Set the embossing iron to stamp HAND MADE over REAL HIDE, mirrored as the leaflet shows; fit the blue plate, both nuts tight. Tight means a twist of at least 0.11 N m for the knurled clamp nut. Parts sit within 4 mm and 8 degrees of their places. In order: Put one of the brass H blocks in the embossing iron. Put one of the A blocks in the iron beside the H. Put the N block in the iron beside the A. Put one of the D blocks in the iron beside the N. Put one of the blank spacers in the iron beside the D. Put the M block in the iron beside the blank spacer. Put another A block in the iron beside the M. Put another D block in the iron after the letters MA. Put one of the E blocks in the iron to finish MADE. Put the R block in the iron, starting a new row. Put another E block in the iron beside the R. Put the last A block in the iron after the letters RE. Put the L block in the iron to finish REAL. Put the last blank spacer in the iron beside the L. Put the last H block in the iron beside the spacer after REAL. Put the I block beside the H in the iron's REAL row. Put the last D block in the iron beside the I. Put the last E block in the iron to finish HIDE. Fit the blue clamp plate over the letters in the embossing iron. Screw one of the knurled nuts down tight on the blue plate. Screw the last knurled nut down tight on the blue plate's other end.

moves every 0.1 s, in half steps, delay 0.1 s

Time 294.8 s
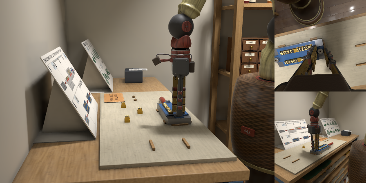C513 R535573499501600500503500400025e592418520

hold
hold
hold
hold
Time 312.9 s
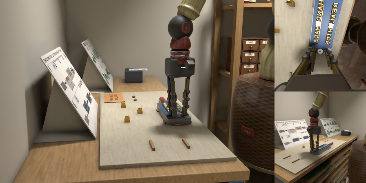C513 R535574499501600500595499531030e591419520

R501460501499500501500
R500440503499500501540
R502432504500500500540
R500432506500498500540
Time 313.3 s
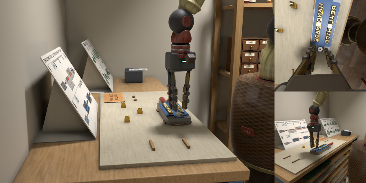C513 R535567499500600500595500531030e596415521

R500436506500498500540
R500442508501500499540
R500448508501500499540
R499456507501500499540
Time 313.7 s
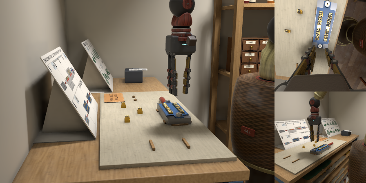C513 R535554500500600500595500532036e604410525

R502466507499500499536
R500478506
R502488504500500500500
hold
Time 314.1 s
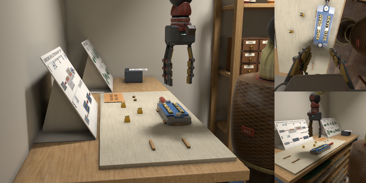C513 R535547501501600499595500532071e608407527

hold
hold
hold
hold
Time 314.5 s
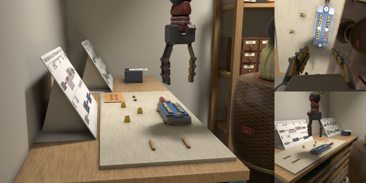C513 R535547501500600500595500532080e608407527

hold
hold
hold
hold
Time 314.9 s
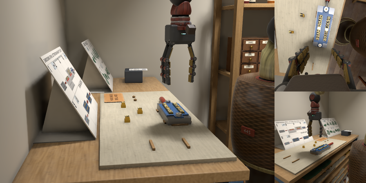C513 R535547501500600500595500532080e608407527

hold
hold
hold
hold
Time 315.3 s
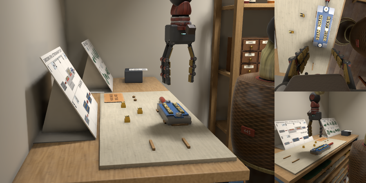C513 R535547501500600500595500532080e608407527

done
